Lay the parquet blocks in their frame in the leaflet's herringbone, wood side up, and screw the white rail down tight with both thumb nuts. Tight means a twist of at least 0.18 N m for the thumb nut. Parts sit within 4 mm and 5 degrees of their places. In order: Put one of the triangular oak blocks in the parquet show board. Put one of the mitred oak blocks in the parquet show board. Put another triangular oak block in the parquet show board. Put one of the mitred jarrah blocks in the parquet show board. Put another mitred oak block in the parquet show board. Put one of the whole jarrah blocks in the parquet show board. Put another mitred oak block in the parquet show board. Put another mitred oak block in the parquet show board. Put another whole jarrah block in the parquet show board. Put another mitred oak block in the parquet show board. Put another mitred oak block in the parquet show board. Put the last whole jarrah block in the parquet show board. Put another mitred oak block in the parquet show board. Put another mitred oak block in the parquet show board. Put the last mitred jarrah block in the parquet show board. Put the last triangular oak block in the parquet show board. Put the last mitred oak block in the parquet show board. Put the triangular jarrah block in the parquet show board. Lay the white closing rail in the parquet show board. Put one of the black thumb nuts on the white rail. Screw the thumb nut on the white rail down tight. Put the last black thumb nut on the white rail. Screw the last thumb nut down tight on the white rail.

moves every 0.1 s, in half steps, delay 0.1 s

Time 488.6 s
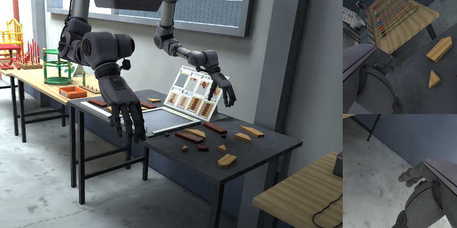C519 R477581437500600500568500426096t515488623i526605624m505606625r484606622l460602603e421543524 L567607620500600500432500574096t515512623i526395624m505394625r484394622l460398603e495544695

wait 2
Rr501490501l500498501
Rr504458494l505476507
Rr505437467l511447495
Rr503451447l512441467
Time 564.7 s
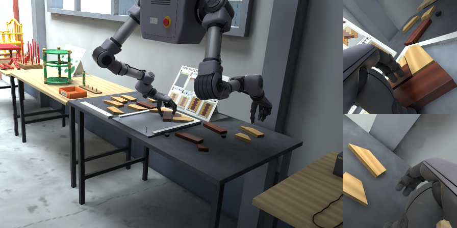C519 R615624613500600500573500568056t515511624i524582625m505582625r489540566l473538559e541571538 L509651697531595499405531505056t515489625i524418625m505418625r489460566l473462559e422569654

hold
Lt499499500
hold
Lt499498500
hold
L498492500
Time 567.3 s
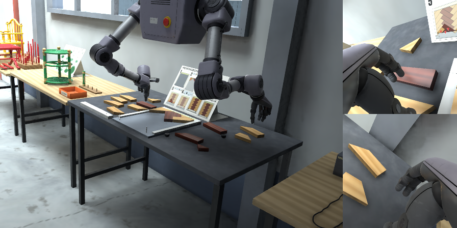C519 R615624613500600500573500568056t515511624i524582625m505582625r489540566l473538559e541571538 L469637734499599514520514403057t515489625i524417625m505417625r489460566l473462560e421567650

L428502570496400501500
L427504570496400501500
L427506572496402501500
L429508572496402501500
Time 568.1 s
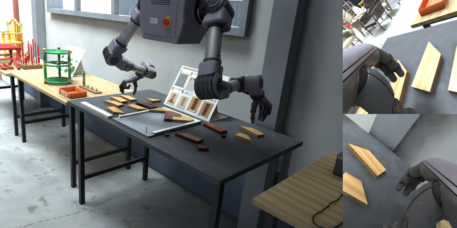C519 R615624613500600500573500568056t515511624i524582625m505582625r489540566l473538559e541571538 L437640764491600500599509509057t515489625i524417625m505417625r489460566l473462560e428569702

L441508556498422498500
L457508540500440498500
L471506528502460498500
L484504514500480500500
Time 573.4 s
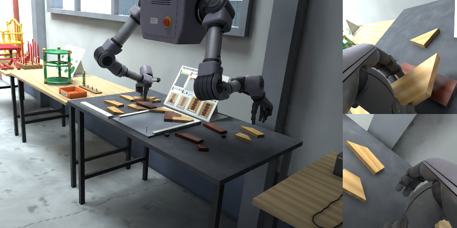C519 R616625606500600500574500567056t515511624i524582625m505582625r489540566l473538559e540572530 L471642740498600507522508403044t515483624i523424625m505424625r488457556l472460551e423569656

B475456476
L500500498 B471451473
B468447470
B467444468
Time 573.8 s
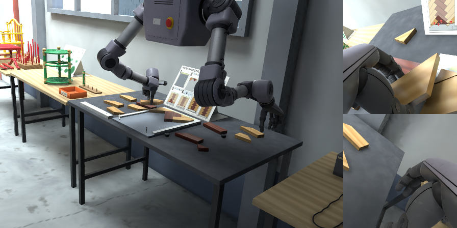C519 R619624575500600500579500561056t515511624i524582625m505582625r489540566l473538559e538571504 L484642720498600507514507401044t515483624i523424625m505424625r488457556l472460551e430569639

B465441467
B466442468
B467445470
B469448471
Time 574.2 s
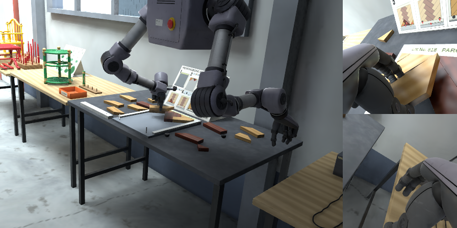C519 R620624536500600500585500553056t515511624i524582625m505582625r489540566l473538559e532571473 L500642693499600508505508400044t515483624i523424625m505424625r488457556l472460551e438569617

B473454474
B477461478
B482469482
B486476487
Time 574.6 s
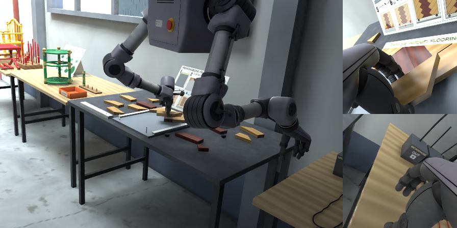C519 R618624506500600500588500547056t515511624i524582625m505582625r489540566l473538559e526571451 L509642671500600507497507400044t515483624i523424625m505424625r488457556l472460551e442569602

B492486492
hold
hold
hold
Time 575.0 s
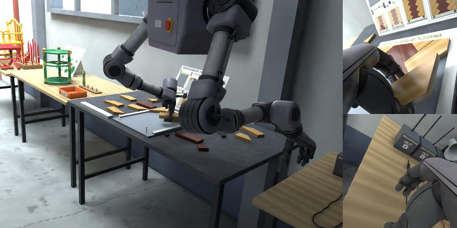C519 R617624498500600500589500545056t515511624i524582625m505582625r489540566l473538559e524571447 L512642665500600508495508400044t515483624i523424625m505424625r488457556l472460551e443569599

hold
hold
Lt503480496m500509498
hold
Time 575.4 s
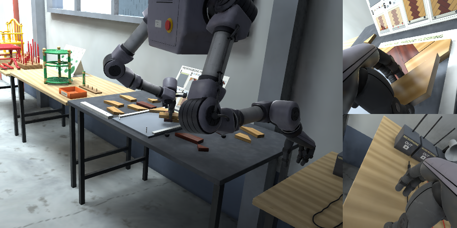C519 R617624498500600500589500545056t515511624i524582625m505582625r489540566l473538559e524571447 L512642666500600508495508400044t515483624i523424625m505424625r488457556l472460551e443569599

hold
L500510502
L501522504
L502524502500500498500
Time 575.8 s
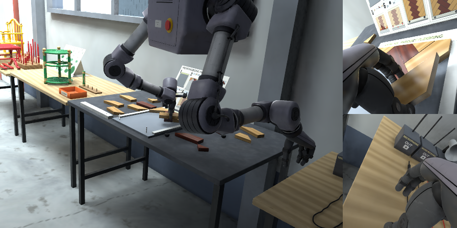C519 R617624498500600500589500545056t515511624i524582625m505582625r489540566l473538559e524571447 L512644666500600507495507400044t516483624i523424625m505424625r488457556l472460551e444570599

L502524502
L500528500
L500532500t501485497i499507499m500507498
L502528498t500495500i500502500m500502500
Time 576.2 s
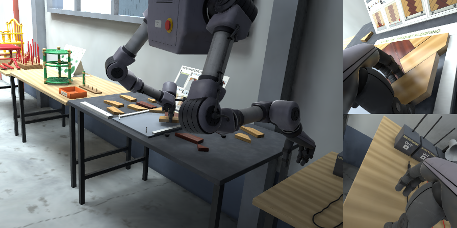C519 R617624498500600500589500545056t515511624i524582625m505582625r489540566l473538559e524571447 L512649666501600507495507400044t516483624i523424625m505424625r488457556l472460551e447572597

L502518498t500501500i500499500m500499500
L500508500
Li500499500m500499500
L500498500502500500500t500501500i500499500m500499500
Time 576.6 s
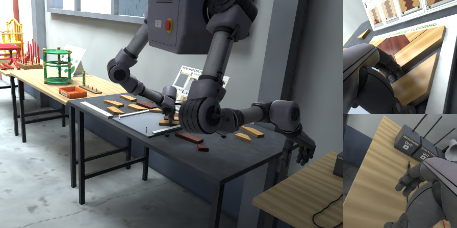C519 R617624498500600500589500545056t515511624i524582625m505582625r489540566l473538559e524571447 L512653666501600507495507400048t516485624i523422625m505422625r488457556l472460551e448573597

L500494498508500501500t500502500i500497500m500497500
L499474494516500500500t500504500i500496500m500496500
L493456495520500499500i500497500r500501501l500501501
L459464513526500499500t500502500r500501505l500501504
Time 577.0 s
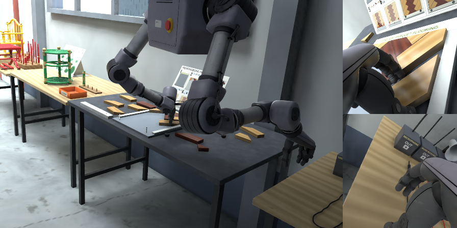C519 R617624498500600500589500545056t515511624i524582625m505582625r489540566l473538559e524571447 L512649666501599515495515401054t516488624i524419625m505419625r488457556l472460551e446572594

L426484538528500498500r500501505l500501505
L408500552520500499500t499499500r500501506l500501505
L412506554r500501505l500501504
L454520532r500501504
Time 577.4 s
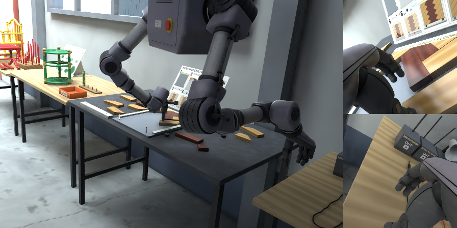C519 R616625498500600500589500545056t515511624i524582625m505582625r489540566l473538559e525571447 L497646674501595531496531405056t515489624i524418625m505418625r489459563l473462557e435561604

L495530511
L517526504l500500501
L519510510
L518502518
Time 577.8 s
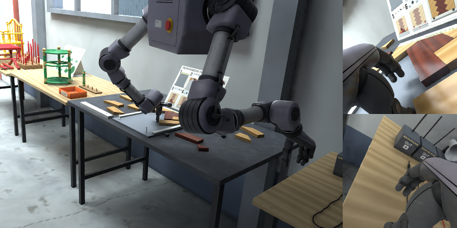C519 R617624498500600500589500545056t515511624i524582625m505582625r489540566l473538559e524571447 L495651678501595531496531405055t515488624i524418625m505418625r489460566l473462559e439564605

L522500517
L524500517t501500500
L522500515
L515500510
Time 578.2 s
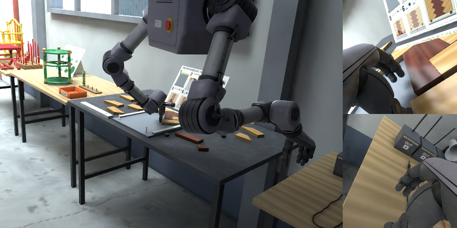C519 R617624498500600500589500545056t515511624i524582625m505582625r489540566l473538559e524571447 L500651682501595531496531405055t514488624i524418625m505418625r489460566l473462560e442567606

L511500507
L506500503
hold
Lt502501500
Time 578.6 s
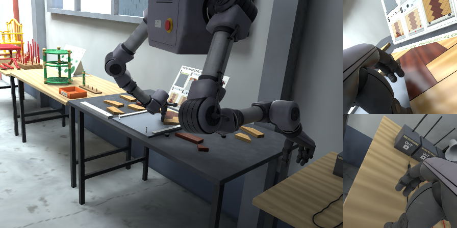C519 R616625498500600500589500545056t515511624i524582625m505582625r489540566l473538559e524571447 L501651683501595531496531405055t514488624i524418625m505418625r489460566l473462560e443568607

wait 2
L500492500
L496480501498500498500
L492460503488498500500t503501500
L497446504480500501500t502502500i500499500m500499500
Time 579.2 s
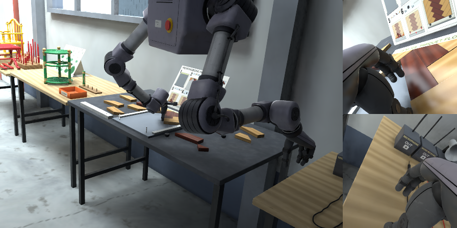C519 R617624498500600500589500545056t515511624i524582625m505582625r489540566l473538559e524571447 L501648683502596529496529405056t516489624i524418625m505418625r489460566l473462560e440564609

L530456498484508502500t500501500
L567476489490518503500t498500500
L606488480494524501500
L626486477496530501500
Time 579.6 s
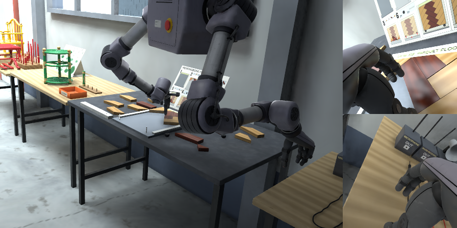C519 R617625498500600500589500545056t515511624i524582625m505582625r489540566l473538559e524572447 L510640681502598519487519403057t515490624i524417625m505417625r489460566l473462560e442566611

L634484478496532501500
L638486478496534501500
L638490478496534501500
L638492478496534501500
